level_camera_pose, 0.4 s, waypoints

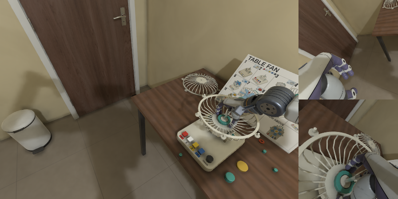R 329 501 404, 1 100 -1, -30 1 95, 62, tips 15 8 124, 23 85 125, 7 85 125, -10 40 66, -21 39 59. L -403 213 223, 1 100 0, -18 0 -98, 26, tips 15 -26 124, 24 -67 126, 6 -67 125, -10 -40 66, -22 -39 59. Base. Head 10 44. Camera 638, 0 69 72, 100 0 0
R582625351501600499470501595062t500500500i500500500m500500500r500500500l500500500 L399553306501600500482500402026t500500500i500500500m500500500r500500500l500500500 B500500500 E500500

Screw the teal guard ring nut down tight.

R582625351500600500420500560062 L399553306501600500482500402027
